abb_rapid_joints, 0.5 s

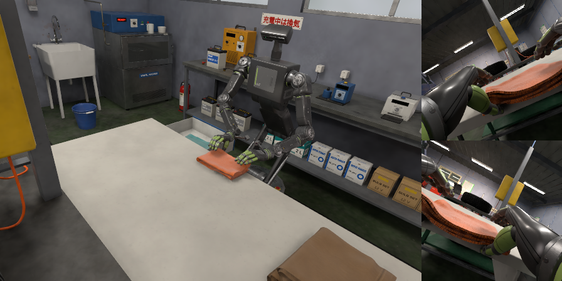R joints 49 -6 -84 50 -56 -50 123, 638 142 826, 77 28 -58, 59 3 81, 71, tips 15 5 125, 21 90 126, 5 91 125, -13 91 122, -27 90 109. L joints 14 28 -12 78 -11 6 49, 636 300 831, 80 -20 -57, -58 -2 -81, 77, tips 15 -3 126, 21 -98 127, 4 -91 125, -13 -93 122, -28 -95 107. Torso joints 396. Base. Camera 1542 953 1549, -63 -61 -47, -72 69 8
T_ROB_R: MoveAbsJ [49.3,-6.4,-83.8,50.3,-56.2,-49.6,122.8], vmax, fine, tool0;
T_ROB_R: g_MoveTo 71.2;
T_ROB_R: Set_thumb [15.1,4.6,125.5];
T_ROB_R: Set_index [20.7,90.5,125.8];
T_ROB_R: Set_middle [4.5,91.1,125.4];
T_ROB_R: Set_ring [-12.6,91.1,122.0];
T_ROB_R: Set_little [-27.2,89.7,109.0];
T_ROB_L: MoveAbsJ [14.4,28.1,-12.3,77.6,-11.2,5.9,48.7], vmax, fine, tool0;
T_ROB_L: g_MoveTo 76.7;
T_ROB_L: Set_thumb [15.3,-2.9,125.6];
T_ROB_L: Set_index [21.0,-97.9,126.6];
T_ROB_L: Set_middle [3.8,-91.3,125.2];
T_ROB_L: Set_ring [-12.8,-93.0,121.5];
T_ROB_L: Set_little [-27.5,-95.0,107.0];
Set_torso [395.9];
Set_base [0.0,0.0,0.0];

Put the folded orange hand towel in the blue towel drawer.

T_ROB_R: MoveAbsJ [49.0,-5.4,-83.5,53.0,-55.3,-50.4,120.8], vmax, fine, tool0;
T_ROB_R: g_MoveTo 58.1;
T_ROB_R: Set_thumb [15.3,10.7,124.4];
T_ROB_R: Set_index [20.6,84.2,125.6];
T_ROB_R: Set_middle [3.7,81.4,125.4];
T_ROB_R: Set_ring [-12.5,83.3,122.0];
T_ROB_R: Set_little [-27.2,86.5,109.4];
T_ROB_L: MoveAbsJ [13.5,28.7,-12.1,79.4,-11.0,5.1,48.9], vmax, fine, tool0;
T_ROB_L: g_MoveTo 57.3;
T_ROB_L: Set_thumb [15.2,-17.6,124.6];
T_ROB_L: Set_index [20.9,-86.2,126.6];
T_ROB_L: Set_middle [3.8,-83.0,125.2];
T_ROB_L: Set_ring [-12.7,-84.0,121.5];
T_ROB_L: Set_little [-28.0,-86.2,109.4];
